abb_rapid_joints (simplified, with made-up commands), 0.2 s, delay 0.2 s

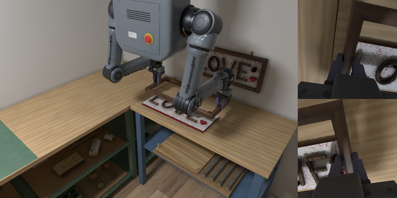R joints -20 -2 3 117 -10 -97 7, 316 -246 103, 0 0 -100, -1 -100 0, 24. L joints -19 3 -6 116 9 -97 -3, 322 234 104, 0 0 -100, -1 -100 0, 24. Torso joints 645. Base. Camera -830 -703 869, 64 57 -52, 65 -76 -2
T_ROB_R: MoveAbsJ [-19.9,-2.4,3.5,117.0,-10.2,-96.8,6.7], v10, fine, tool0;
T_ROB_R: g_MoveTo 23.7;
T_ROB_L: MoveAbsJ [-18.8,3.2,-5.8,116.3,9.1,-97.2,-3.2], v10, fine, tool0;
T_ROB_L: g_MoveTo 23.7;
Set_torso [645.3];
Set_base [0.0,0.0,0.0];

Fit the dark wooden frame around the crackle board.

T_ROB_R: MoveAbsJ [-31.1,-1.8,2.5,120.8,-6.2,-89.6,3.4], v300, fine, tool0;
T_ROB_R: g_MoveTo 0.0;
T_ROB_L: MoveAbsJ [-30.1,3.5,-6.0,120.3,9.7,-89.9,-3.1], v300, fine, tool0;
T_ROB_L: g_MoveTo 0.3;
Set_base [-0.1,0.1,0.0];
